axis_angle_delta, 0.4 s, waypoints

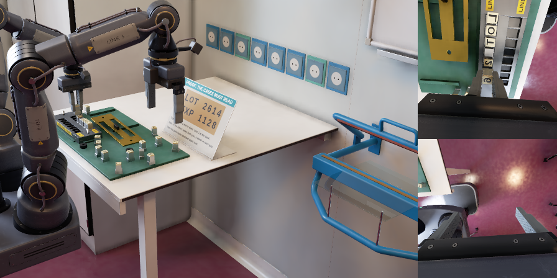R 294 -421 338, 0 0 -100, 0 -100 0, 110. L 392 345 85, 0 0 -100, -100 0 0, 17. Base. Camera -364 -1476 818, 55 73 -41, 80 -60 1

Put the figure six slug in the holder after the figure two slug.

right position: 0.0 0.0 0.0; rotation: -0.22 -0.97 -0.04 0.1
left position: 0.0 0.0 -2.1; rotation: 0.75 -0.36 0.55 0.2; gripper: 1.0
